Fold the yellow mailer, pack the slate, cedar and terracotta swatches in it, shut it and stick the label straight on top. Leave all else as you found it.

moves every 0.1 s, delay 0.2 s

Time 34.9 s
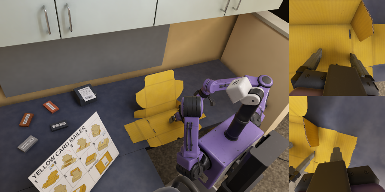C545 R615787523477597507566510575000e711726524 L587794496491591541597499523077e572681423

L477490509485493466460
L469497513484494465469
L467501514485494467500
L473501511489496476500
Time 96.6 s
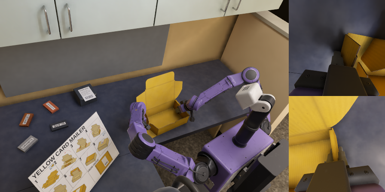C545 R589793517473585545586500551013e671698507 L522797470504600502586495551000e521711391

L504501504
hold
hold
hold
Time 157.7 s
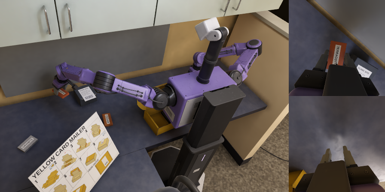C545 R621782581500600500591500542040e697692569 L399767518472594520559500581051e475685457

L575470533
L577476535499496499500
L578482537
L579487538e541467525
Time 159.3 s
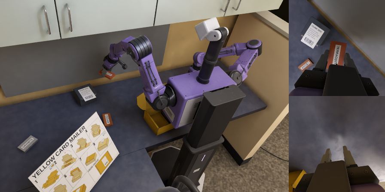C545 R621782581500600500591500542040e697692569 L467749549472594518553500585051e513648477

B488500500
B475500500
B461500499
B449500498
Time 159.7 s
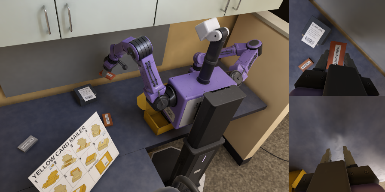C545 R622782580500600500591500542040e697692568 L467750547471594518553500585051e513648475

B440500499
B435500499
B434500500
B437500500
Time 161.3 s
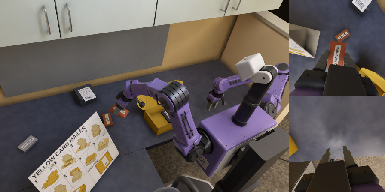C545 R643782514500600500586500551040e719692512 L493749466470594515544500590051e544648404

B471500521
R500501502 B487500509
L499501504
hold
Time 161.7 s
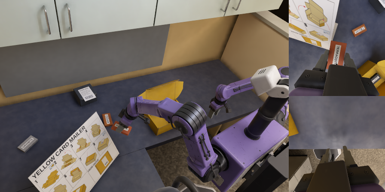C545 R643782500500600501582500557040e719692504 L497749441468594513537500593051e554648380

R500501501
hold
hold
hold
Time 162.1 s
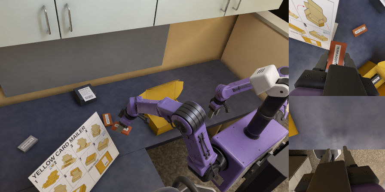C545 R643782501500600500582500558040e719692503 L497749442469594512537500593051e555648379

hold
hold
hold
L503500502
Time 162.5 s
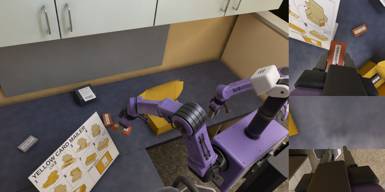C545 R643782501500600500582500558040e719692503 L497749442469594512537500593051e555648379

L518507515499501503500
L536514531498503506500
L552519545496506508500
L562520551496508508500
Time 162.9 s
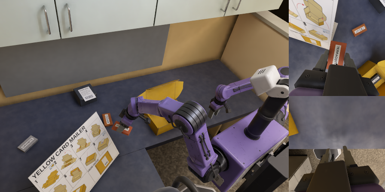C545 R643782501500600500582500558040e719692503 L499750443468594512537501593051e555648380

L566520553496512506500e542506551
L568519552496515504500e535508541
L570517551496520501500e523508530
L572515552497525498500
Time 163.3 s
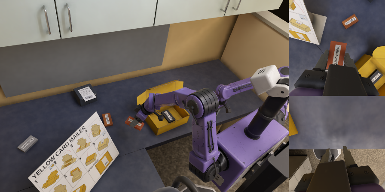C545 R643782501500600500582500558040e719692503 L517756458461591511545508589051e569648397

L573514554499529494500
L572515556501533492500
L569519558503533490500
L562522557504531491500
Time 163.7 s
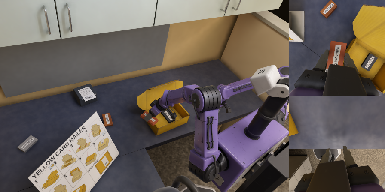C545 R643782501500600500582500558040e719692503 L539761473466592517565510575051e575651406

L545518543504523493500
L527510527
hold
hold
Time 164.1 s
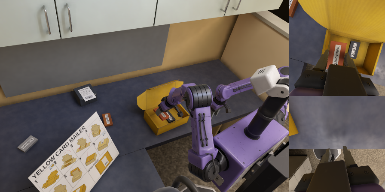C545 R643782501500600500582500558040e719692503 L556767488480594527584503554051e570656413

hold
hold
L499518503e499510512
L499537505e502520524
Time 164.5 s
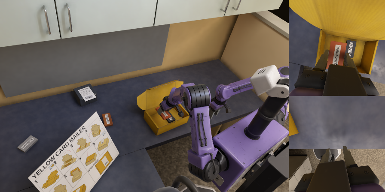C545 R643782501500600500582500558040e719692503 L559768490483594530587500550051e569657414

L500550506
L500552506
L500548504
L500543501
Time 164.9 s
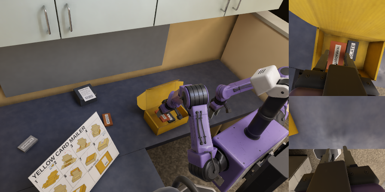C545 R643782501500600500582500558040e719692503 L558778492483594529587500550051e569661419

L500534500
L500525499
L500516500e500511508
L500510499500500500519
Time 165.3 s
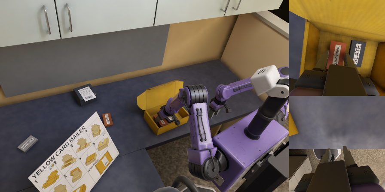C545 R643782501500600500582500558040e719692503 L559790493483594530587500550051e573669428

hold
hold
hold
L500500500
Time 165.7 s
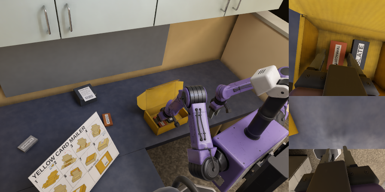C545 R643782501500600500582500558040e719692503 L559794492483594530587500550070e573672430

hold
hold
L501476498
L503451495
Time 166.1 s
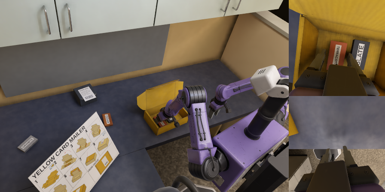C545 R643782501500600500582500558040e719692503 L559794492483594530587500550070e573672430

L504429493
L502423489
L486435479498501499500e470466448
L467453470495502499503e458477449
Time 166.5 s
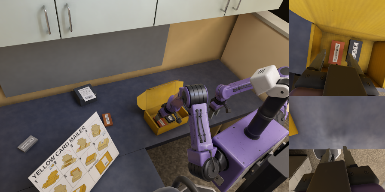C545 R643782501500600500582500558040e719692503 L559784492483594530587500550070e571665424

L447472466494503499500e446491453
L434484468493504498500e442503459
L426493475494505498500e441514466
L422500482494505498500e443523473
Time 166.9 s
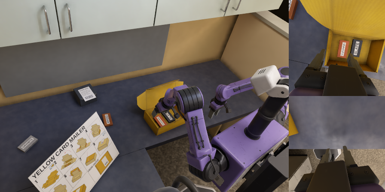C545 R643782501500600500582500558040e719692503 L550766484484595527588501548073e561656409

L421505489495505498500
L420509494495505498503
L420513499496505498500
L420516502496505498500
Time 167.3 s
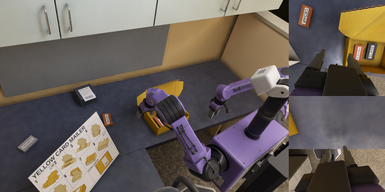C545 R643782501500600500582500558040e719692503 L527765479488597522590502543073e543662400

L421519506497505499500
L422522510498505499500
L425525514499506499500
L428529517500506499504
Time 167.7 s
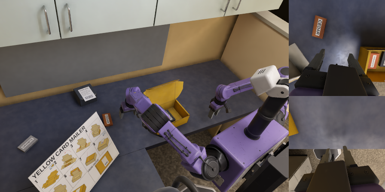C545 R643782501500600500582500558040e719692503 L503770480491598519593501537076e530674399

L435533520501506500500
L445534521502506500500
L463527517
hold
